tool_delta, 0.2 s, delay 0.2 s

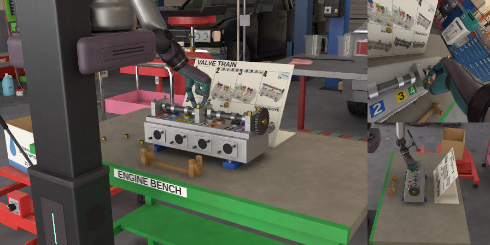R 39 325 1384, 0 100 0, 100 0 8, 2, tips 16 34 125, 16 58 125, 6 45 63, -10 42 57, -21 41 51. Base. Camera 499, -1 27 96, 100 3 0

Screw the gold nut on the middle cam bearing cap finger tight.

R502498499500500564498t502516495i501489495m500500500r500502499l500501499 B500500500
